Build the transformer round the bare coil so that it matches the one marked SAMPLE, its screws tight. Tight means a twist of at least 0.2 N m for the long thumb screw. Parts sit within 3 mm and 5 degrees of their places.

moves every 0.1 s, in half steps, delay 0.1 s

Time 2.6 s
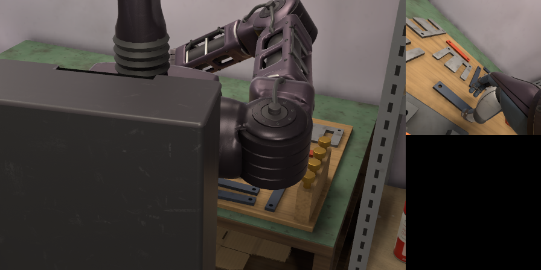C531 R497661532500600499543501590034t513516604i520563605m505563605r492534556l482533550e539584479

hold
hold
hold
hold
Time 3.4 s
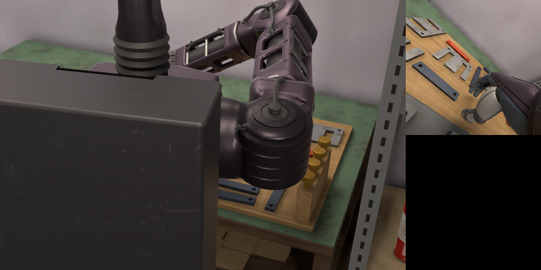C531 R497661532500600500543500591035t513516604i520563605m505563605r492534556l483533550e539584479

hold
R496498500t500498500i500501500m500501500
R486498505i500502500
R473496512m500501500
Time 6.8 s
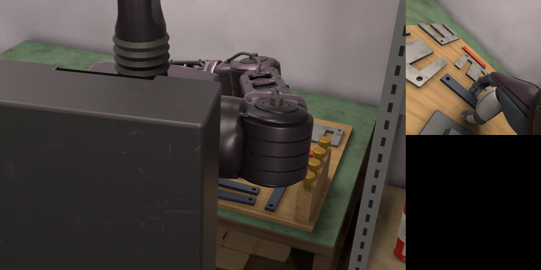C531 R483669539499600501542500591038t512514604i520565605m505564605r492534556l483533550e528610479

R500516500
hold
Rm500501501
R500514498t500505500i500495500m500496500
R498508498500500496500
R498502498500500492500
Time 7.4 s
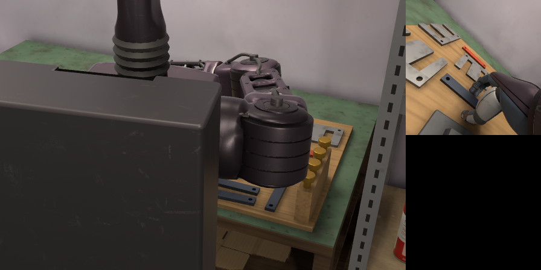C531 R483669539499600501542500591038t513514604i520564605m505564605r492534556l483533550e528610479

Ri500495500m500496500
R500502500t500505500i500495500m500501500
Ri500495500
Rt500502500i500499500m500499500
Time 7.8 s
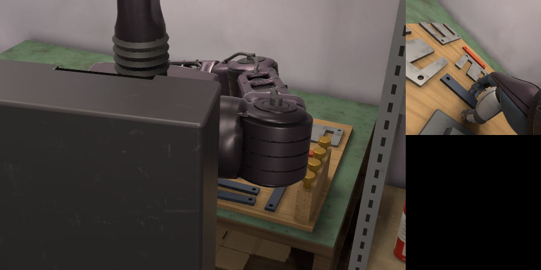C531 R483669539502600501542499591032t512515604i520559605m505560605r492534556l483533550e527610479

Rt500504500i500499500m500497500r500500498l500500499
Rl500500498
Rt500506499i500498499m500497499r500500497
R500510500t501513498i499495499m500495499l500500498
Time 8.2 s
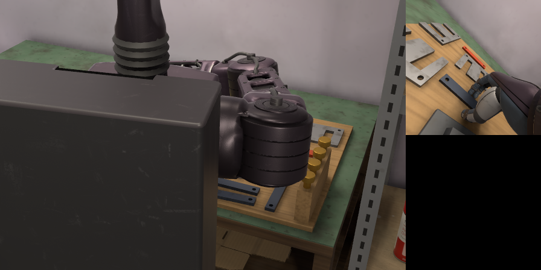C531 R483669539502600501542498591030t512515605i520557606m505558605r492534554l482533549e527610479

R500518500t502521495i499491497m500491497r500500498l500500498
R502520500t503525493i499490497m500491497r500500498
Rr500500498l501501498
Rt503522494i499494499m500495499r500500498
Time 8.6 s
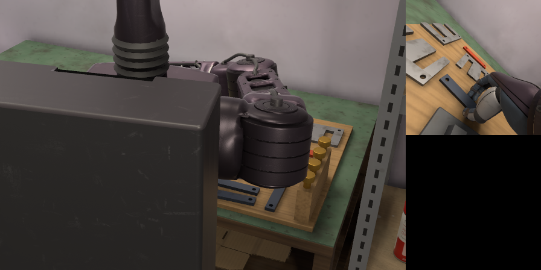C531 R483669538502600500542499591017t512521604i519551603m505550602r492534552l482533547e527610479

Rr500500498l501501498
Ri499493498r500500498l500500498
R504512506t502523493i499492498m499495499r500500498
R504504506i499491498m499494499r500501498l500500498
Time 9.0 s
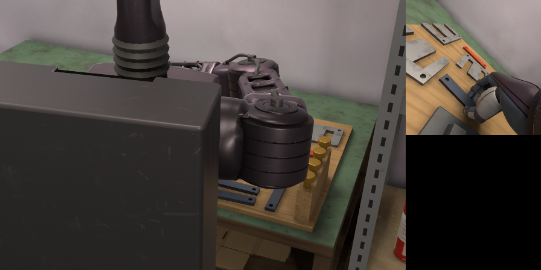C531 R483669538501600501542499591016t512521604i519550604m506549603r492534549l482534544e527610479

R504498506m499494498l500501499
R502492502i499490497m500492497
R500490500r500501499
R498488498
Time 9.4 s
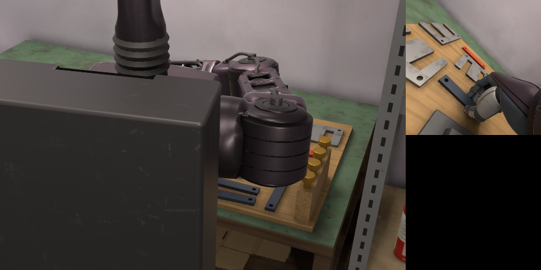C531 R483668539503600501542498591013t512525604i520550605m505550604r492534548l482535543e527609479

R498486498t503520494i498490496m499488494
R498478500
R500476500t504517494m499486492r499501499
R500482498
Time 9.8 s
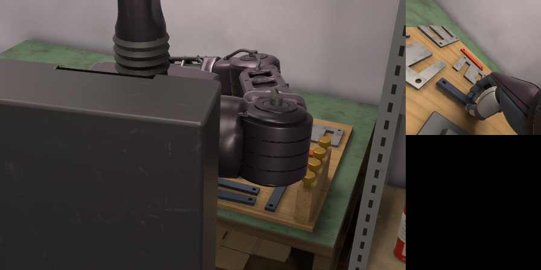C531 R483665539503600501542498591010t511527604i519549605m505551605r492535547l482535543e528607479

R498488498
R498494498t502519492i500497499m498488494
R498500498t501512495i500496499m499498500
Rt499492504i502506503m500507506r500500502l500500501
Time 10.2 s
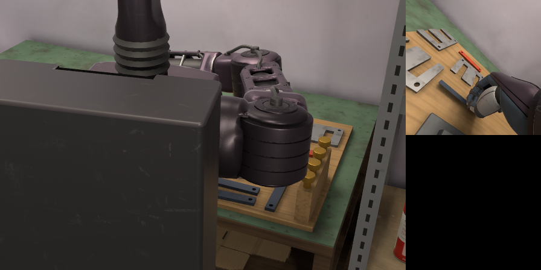C531 R483663539503600501542498591000t513536601i518543603m505541600r491536547l482535543e528607479

Rt499496504i501501503m500503505r500498509l500498507
Rt499498503i501500502m500501503
Rt500503501i500496500m500496501
Rt500505500m500498500
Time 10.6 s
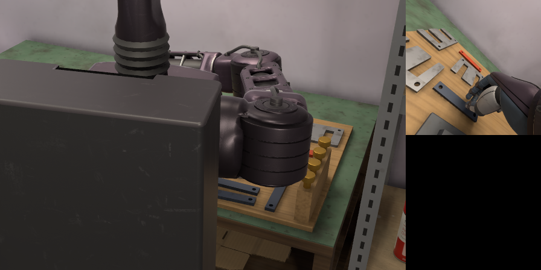C531 R483663539503600501542498591001t512532605i520546606m505545605r491534553l482533548e528607479

Rt501510497i499494498m500496498r500500499l501500500
Rt502518492i498490496m499492495r500500497l501500498
Rt502520491i497489496m499490495
Rt501509496i498495498m500495498l501500498
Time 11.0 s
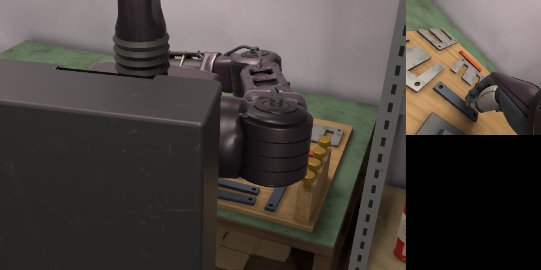C531 R483663539503600501542498591000t513538604i521541605m505542604r491534554l482533549e528607479

Rt500501500i498499500m500499500r500500498l501500498
R500496498i499499500r500500498
R500486498t501502499r500500498l500500498e500488500
R498472498r500501498l500501499e500474500
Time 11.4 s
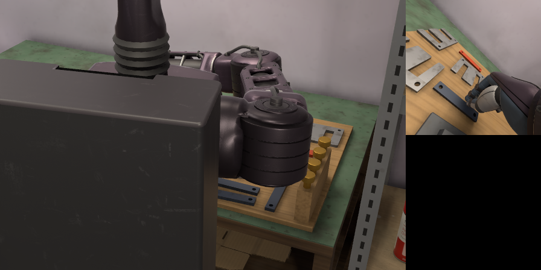C531 R483662539503600501542498591000t512536604i520542605m505542605r491534552l483533547e528606479

R498460498r500501499e500462500
R498450498r500501500e500454500
R500446500e500448500
R500450498e500450500
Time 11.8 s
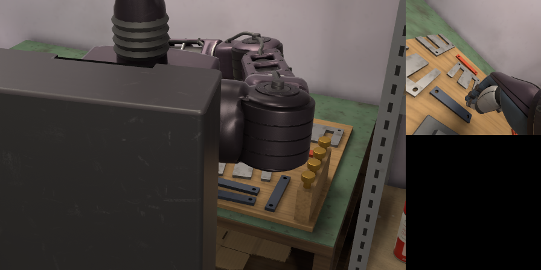C531 R483653539503600501542498591000t512536604i520541605m505542605r492535551l482534546e528596479

R500452498e500452500
R498452498e500454500
R498452498e500454500
R498454498e500456500
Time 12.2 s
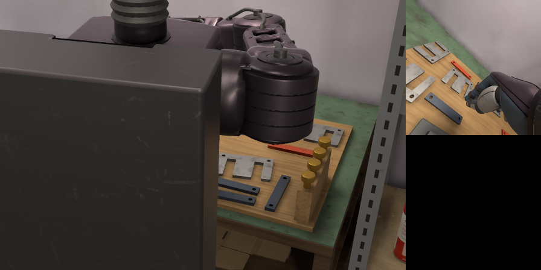C531 R483643539503600501542498591000t512536604i520541605m505542605r492535551l482534546e528586480

R500456498e500456500
R500454498e500456500
R498458498e498460500
R498472498i500499500e496468498
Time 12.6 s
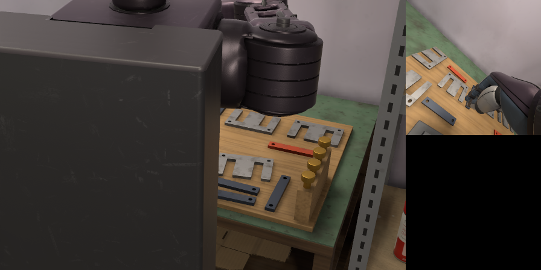C531 R483634539503600501542498591000t512536604i520541605m505542605r492535551l482534546e528579480

R498488498
Rt500503499
Rm500498499
hold
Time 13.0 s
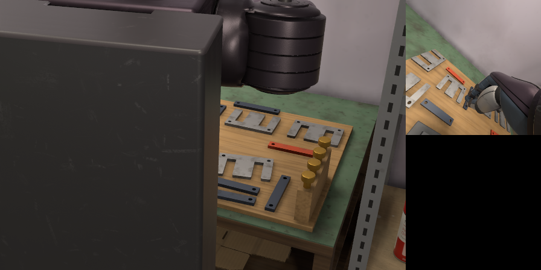C531 R483631539503600501542498591000t513536604i520542605m505542605r492535551l482534546e528575479

hold
R498512498
R500532498500500502500t500499499i500502500m500502500r500500501l500500501
R498562496500498504500t500490500i501510501m500510501r500500502l500499502
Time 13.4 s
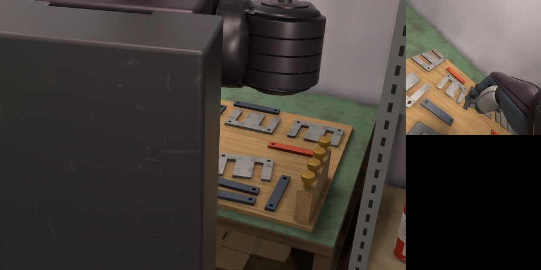C531 R483634539502600501542499591000t512536604i520542605m505542605r492535551l482534546e528577479

R500586496500498504500t500483501i501516501m500513501r500501503l500499503
R498598494500498502500t500484501i500516500m500516500r500500503l500499503
R498594494e477570477
R498572496e479560477
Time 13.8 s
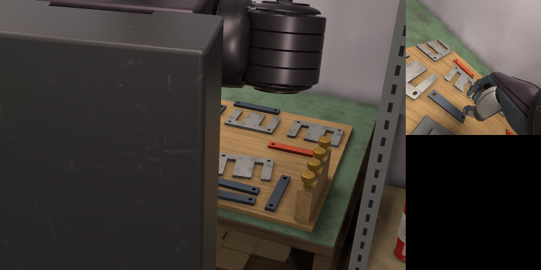C531 R483651538500600500541500591023t512521604i521557606m505556605r492535554l482533549e525586477

R498548496m500502500r500499501e485540483
R500522498i499500500
hold
R498500498500498500500t500501500
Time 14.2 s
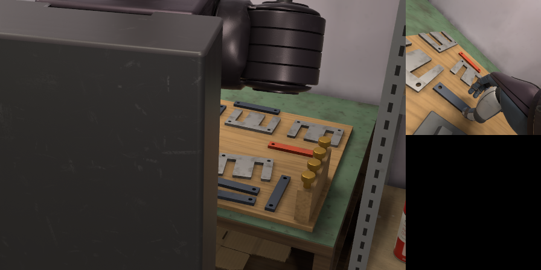C531 R483660538500600500541500591029t513518604i520559606m505560605r492534555l482533550e522595473

hold
hold
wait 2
R500508498
R500522498500500498500
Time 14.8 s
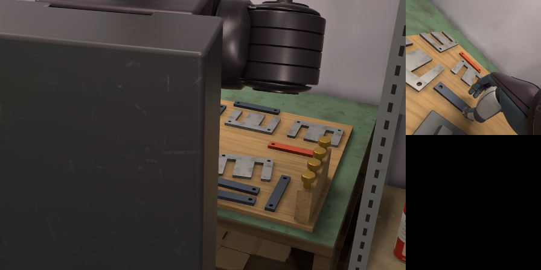C531 R483661538500600500540500591028t513519604i520559606m505560605r492534555l482533550e522595473

R498532496500500496500e475526485
R498536498
R500530498
R500518498
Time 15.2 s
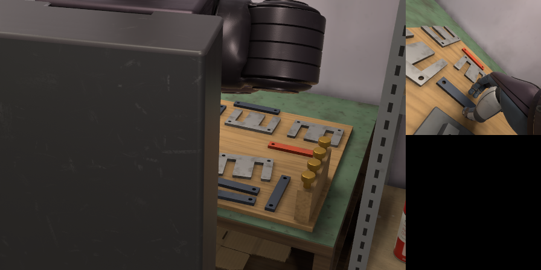C531 R483668538502600500540500591028t513519604i520559606m505560605r492534555l482533550e517600470

hold
R498502498
hold
hold
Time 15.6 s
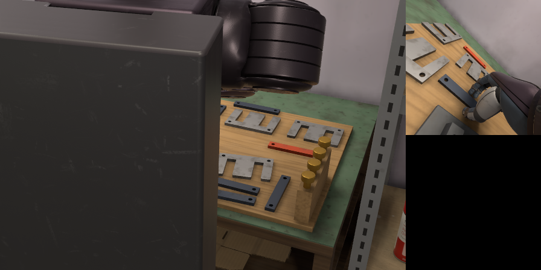C531 R483669538502600500540499591028t512519604i519559606m505560605r492534555l482533550e516600470

Rt500504500i501494500m500495500
hold
Ri500494500m500495500
Rt500504500i500492499m500495500
R496504496t500504500i499491499m500495500
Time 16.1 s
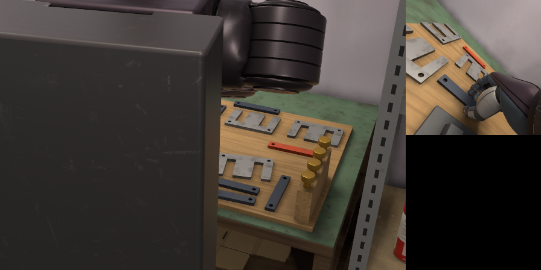C531 R484669538502600500541499591021t513523604i520557606m505555605r492534555l482533550e516600470

Rt500499500m500495500
Ri499492499m500500499
Rt501504499i499495499m500498499
Rt501506499r500500498l500501499
Ri499496498l501501498
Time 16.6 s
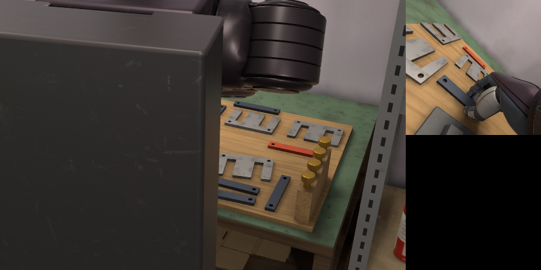C531 R483669538502600501541498591018t513523604i520553607m505553605r492534555l482533550e516600470

Rt500505499r500500498
Rr500501498
Rm500497499l500500499
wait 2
R498512496t501509498i499493498m500495498
R498518496t501516495i499489497m500491497r500500499l500500499
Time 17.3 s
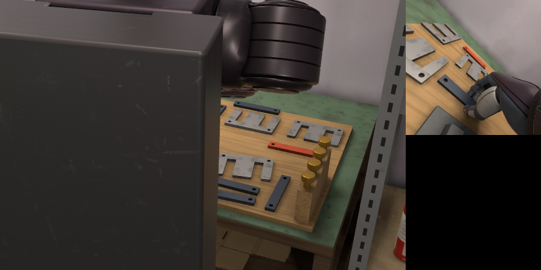C531 R483669538502600501540499591017t512524604i520553606m505553605r492535552l482534547e516600470

R498520496t502523492i498487496m500489495r500500498l500500498
R498520496i498486495
Rr500500498l500501498
Rr500500498
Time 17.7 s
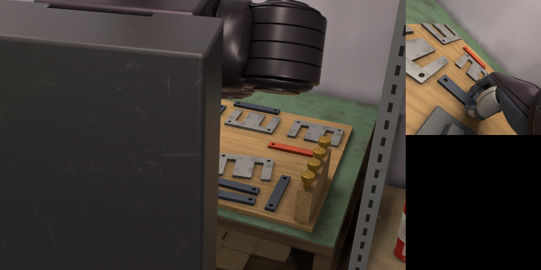C531 R483669538502600501541498591015t512525604i520553606m506552605r492535550l482534545e515600469

R500518496
R500510496r500501498l500501498
R500502496498500498500
R498498496
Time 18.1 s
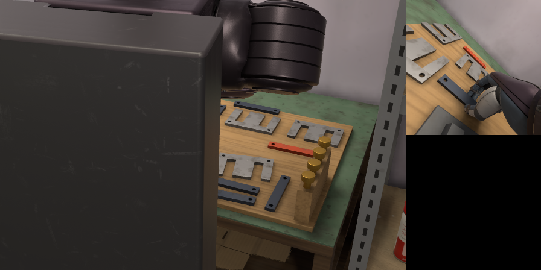C531 R483669538502600501541499591015t512525604i520552605m506552605r492535548l482535543e516600469

R498492498
R498486498
R500482498498498502500
R504476498494492504500
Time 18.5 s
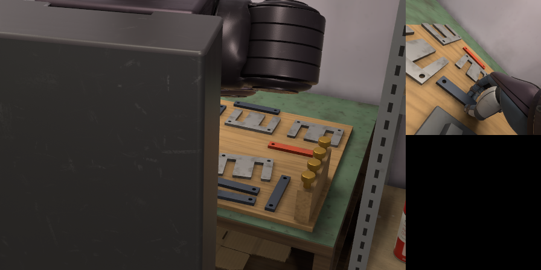C531 R483667538502600499540500592014t512525604i520552605m506552605r492535547l482535543e518599470

R508468500490486507500
R512466501479474509500
R516468499471462510500
R514474499475462509500
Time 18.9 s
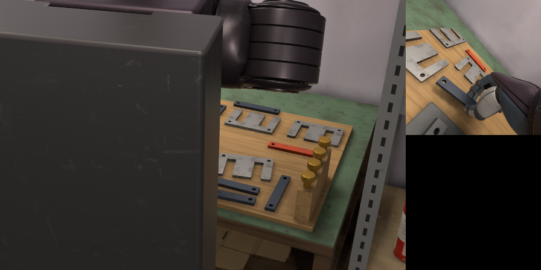C531 R486661537498599485522515596014t512525604i520552605m506552605r492535547l482535543e527595473

R512482501480468507500
R510486501482470503500
R508482498482468501500
R512466499480460499500
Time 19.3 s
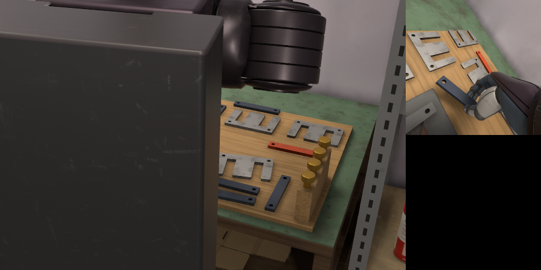C531 R488657537500596471499529596014t512525604i520552605m506552605r492535547l482535543e528592474

R516448499480452499500
R516432497486452497500e515450517
R516426495492452498500e529446514
R518432493500450500500e544462507
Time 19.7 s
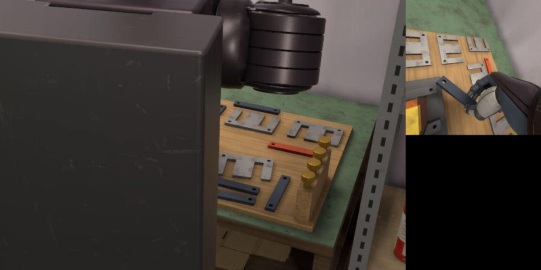C531 R492646537512592464471538588014t512525604i520552605m506552605r492535547l482535543e529586477

R519446491508446504500e554478501
R521472491513444511500
R523502491517444515500
R523534491519450517500
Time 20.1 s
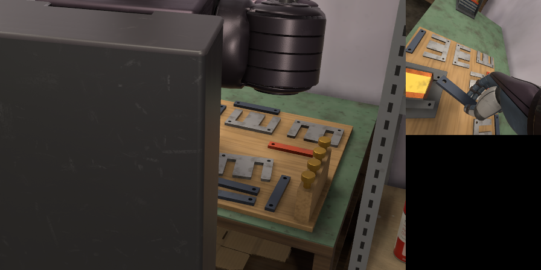C531 R496638536519595477437530572014t512525604i520552605m506552605r492535547l482535543e540581477

R518556493519456521500
R515570491515460521500
R511570491513466521500
R507554488511472519500
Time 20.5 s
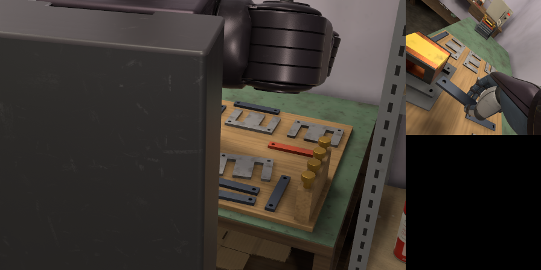C531 R500652535508600495413509548014t512525604i520552605m506552605r492535547l482535543e548593471

R503536486509478517500
R499518488505486510500
R497508490502492504500t503522491i498488496r499501499
R496502494
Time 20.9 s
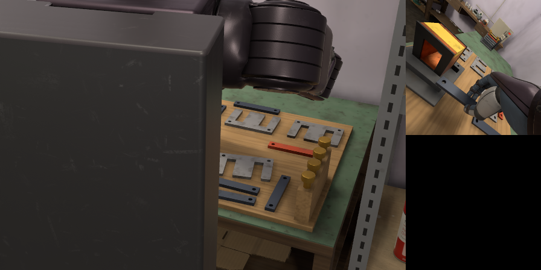C531 R500657533500600500407500538014t512525604i520551605m506552605r492536547l482535543e549598468

hold
hold
hold
hold
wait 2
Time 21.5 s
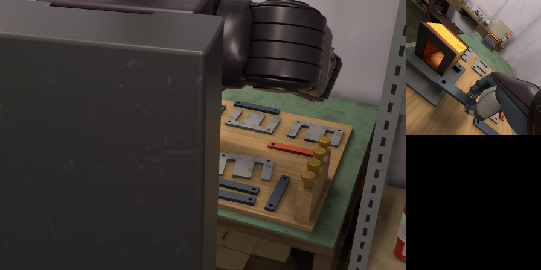C531 R500657533500600500407500537014t512525604i520552606m506552605r491536547l481535543e549598468

R491504481492502504500
R484510465486502507500
R479508451488500507500
R475502444496500504500e535508482
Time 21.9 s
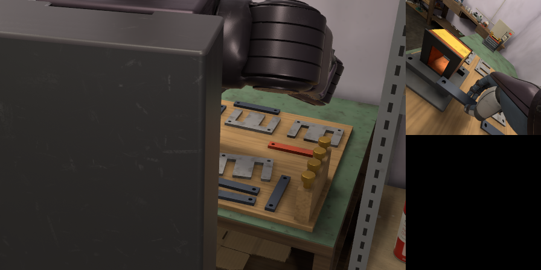C531 R498659527496600493408499538014t512525604i520552606m506552605r491536547l481535543e551601466

R477500449
R482500461
R483504477
R488506491
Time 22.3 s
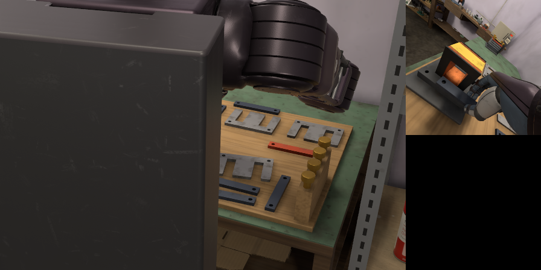C531 R494659519496600493408499538014t512525604i520552606m506552605r491536547l481535543e556601463

R492508498
R496508500
R498506498
Rt504522492
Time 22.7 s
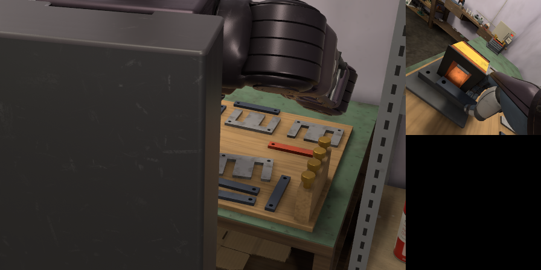C531 R493661518495600493408499538014t512525604i520552606m506552605r491536547l481535543e555603463

R498500498
hold
Rt503517495i498491497m499492497
Rt501506499i499497499m500497499
